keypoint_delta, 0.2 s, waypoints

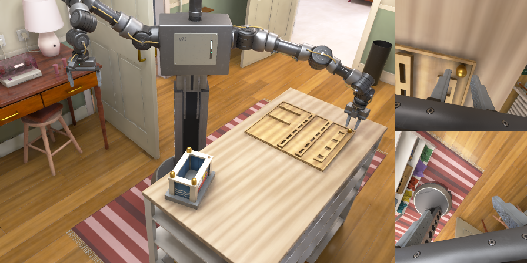R -476 803 1386, 0 100 0, -100 0 -7, 110. L 854 1091 1511, 0 100 0, 76 0 -65, 36. Base. Camera 1141, 2 61 79, 100 -3 0

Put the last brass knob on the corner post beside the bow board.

R500500500 L500523499 B500500500
